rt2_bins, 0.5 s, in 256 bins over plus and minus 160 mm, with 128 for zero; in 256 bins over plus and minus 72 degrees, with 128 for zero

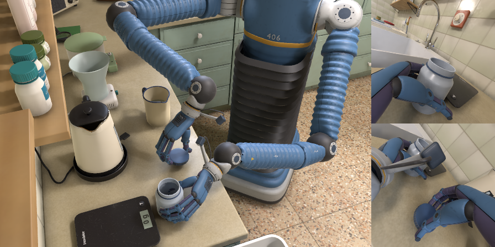R 814 -106 859, 3 -1 -100, 88 -47 3, 67, tips 15 0 143, 23 83 143, 6 83 142, -10 78 137. L 989 -68 856, 51 -79 -34, -85 -51 -10, 79, tips 14 3 144, 23 -91 142, 6 -92 143, -11 -95 138. Camera 1517 280 1724, -66 -34 -67, -44 90 -2

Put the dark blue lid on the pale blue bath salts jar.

0 168 141 201 128 128 159 139 128 128 128 128 128 128 128 128 128 128 128 128 128 128 128 128 128 128 110 129 128 127 128 128 128 128 128 128 129 128 128
